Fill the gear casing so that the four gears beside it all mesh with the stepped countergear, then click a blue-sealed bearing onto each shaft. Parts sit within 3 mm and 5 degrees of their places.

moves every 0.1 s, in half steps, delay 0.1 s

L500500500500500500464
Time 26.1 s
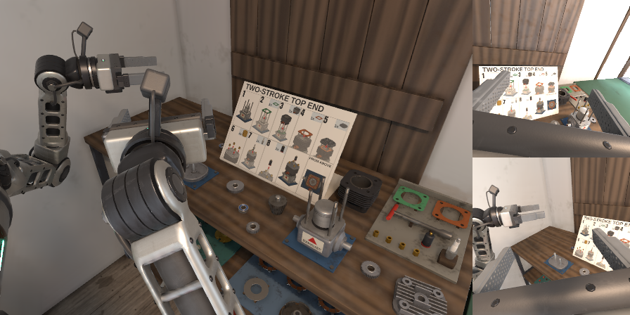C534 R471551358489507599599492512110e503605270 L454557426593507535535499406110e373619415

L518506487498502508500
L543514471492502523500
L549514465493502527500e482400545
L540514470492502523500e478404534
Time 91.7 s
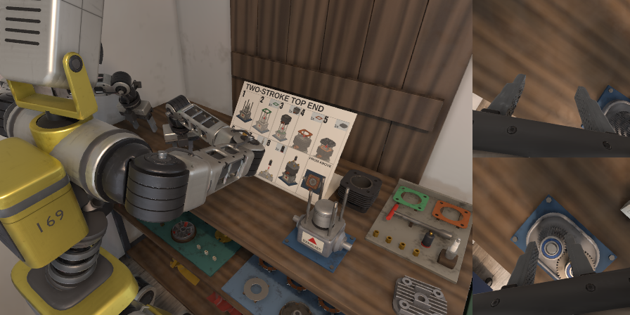C534 R449649479491593534597500525038e501604405 L411643508512594532594500466070e335588470

hold
hold
R500500500500500500480
hold
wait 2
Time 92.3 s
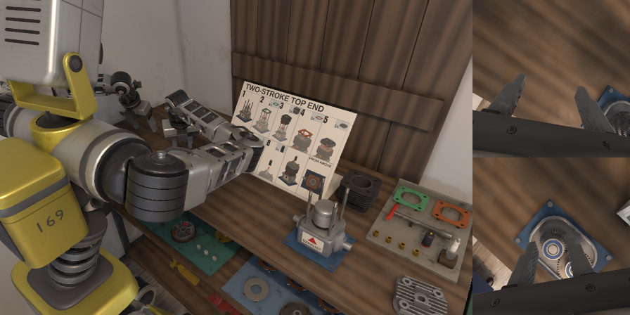C534 R449646479491594534597500525038e501602406 L411643508512594532594500466070e335588470

hold
hold
R500502500
R500510500
R498518501
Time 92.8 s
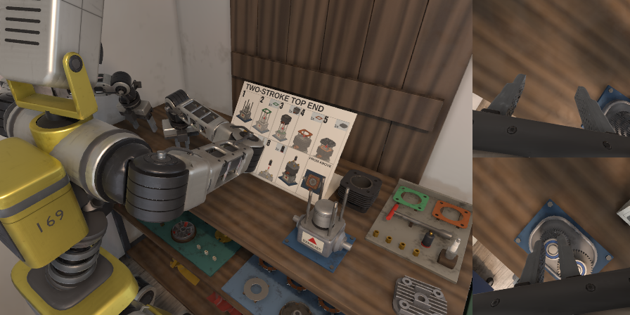C534 R449646479491594534597500525018e501603406 L411643508512594532594500466070e335588470

R499522503
R499528503
R500536504497500499500
R499544505
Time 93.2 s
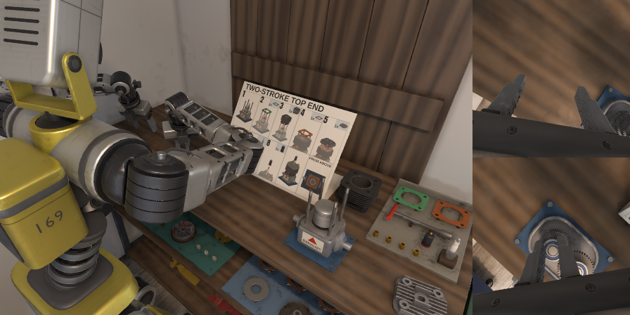C534 R449648480491593535597500525018e500603406 L411642508512594533594500466070e335588470

R499544505
R499540505
R499520503
R500500500497500499520
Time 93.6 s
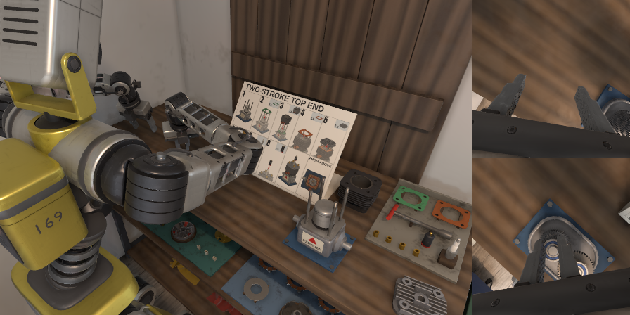C534 R449648480491593535597500525018e500603406 L411643507512594533594500466070e335588470

R500494500
hold
hold
R500500500
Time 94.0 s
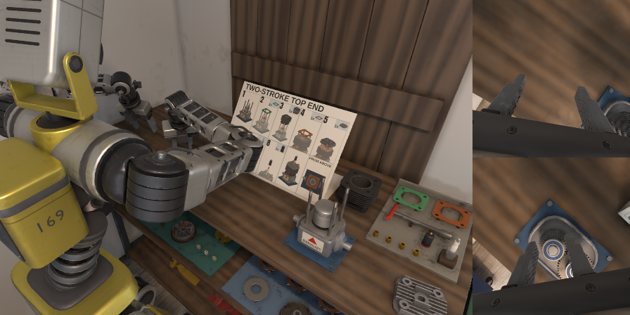C534 R449647480492594533597500525038e500603406 L411643508512594532594500466070e335588470

R501512495
R504522491
R503516494
R501506497
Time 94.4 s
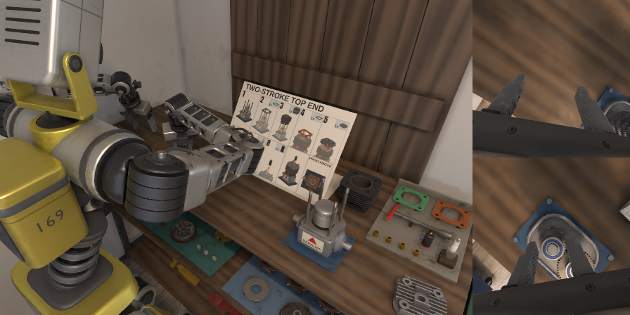C534 R449650478492594534597500525038e501604405 L411643508512594532594500466070e335588470

hold
hold
R500500500500500500462
hold
